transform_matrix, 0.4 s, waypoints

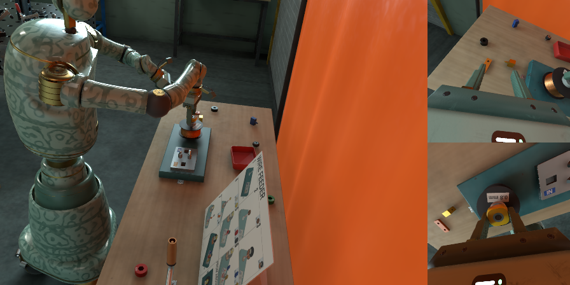R 538 -12 116, -1 0 -100, -37 -93 1, 42. L 504 206 128, 79 0 -61, 1 -100 1, 56. Base. Camera 383 -1374 886, 16 83 -54, 99 -13 9
right matrix: 0.929 -0.370 -0.010 0.538 -0.371 -0.929 -0.003 -0.012 -0.008 0.007 -1.000 0.116; gripper: 0.042
left matrix: 0.613 0.008 0.790 0.504 0.014 -1.000 0.000 0.206 0.790 0.011 -0.613 0.128; gripper: 0.056
base: 0.000 0.000 0.000

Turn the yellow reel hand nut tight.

right matrix: 0.311 -0.950 -0.008 0.539 -0.951 -0.311 -0.005 -0.013 0.002 0.009 -1.000 0.116; gripper: 0.032
left matrix: 0.613 0.008 0.790 0.504 0.013 -1.000 0.000 0.206 0.790 0.011 -0.613 0.128
